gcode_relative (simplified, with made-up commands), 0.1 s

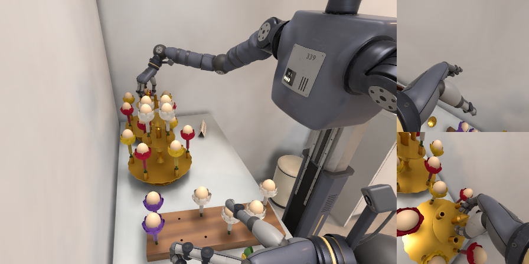R 506 -578 237, -1 0 -100, 87 49 -1, 37, tips 15 20 124, 24 73 125, 6 73 125, -10 40 66, -21 39 59. L 479 323 407, 54 -83 -16, -84 -53 -10, 96, tips 15 12 123, 21 -106 124, 4 -106 125, -13 -107 122, -28 -104 102. Base. Camera 554 507 691, -24 -81 -53, -96 26 3

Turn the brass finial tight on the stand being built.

T1 G91 G1 X-0.1 Y0.1 Z-1.5 A0.0 B0.0 C0.0 S33.8
T1 M100 (thumb) 0.0 2.6 -0.5
T1 M100 (index) -0.5 -2.1 -0.4
T1 M100 (middle) 0.0 -1.7 -0.5
